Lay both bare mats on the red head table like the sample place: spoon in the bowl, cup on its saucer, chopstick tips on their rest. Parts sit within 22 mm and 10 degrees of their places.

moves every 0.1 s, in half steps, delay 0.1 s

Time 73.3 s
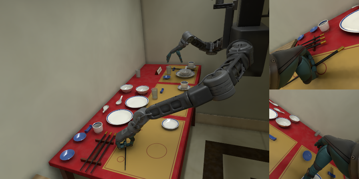C526 R569627625500600501408500539096t515488623i521606624m504606625r487607622e660619660 L465673427499600500600501504000t518465606i520447607m506457572r490460564e570587413

L502490499m500500497r500500497
L502482499i500503499m500500497
L500476500t500497499m500500497r500500497
L498468501m500500497r500499498
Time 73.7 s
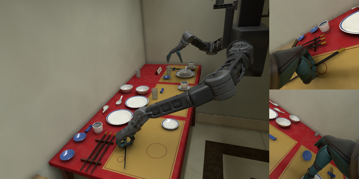C526 R569627625500600501408500539096t515488623i521606624m504606625r487607622e660619660 L465671427499600500600501504000t518464606i519447607m506457568r490460561e570587412

L501454502
L505444511500506500500
L518442526499512498500
L532450547499520498500
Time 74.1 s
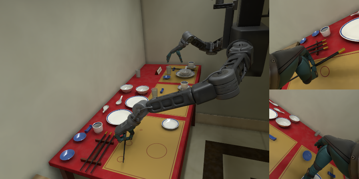C526 R569627625500600501408500539096t515488623i521606624m504606625r487607622e660619660 L465663428499600500600501503000t517464606i519447607m507457566r490459559e573585410

L544454566500528500500
L554460578500534500500
L555460584500536500500
L558462585499536498500
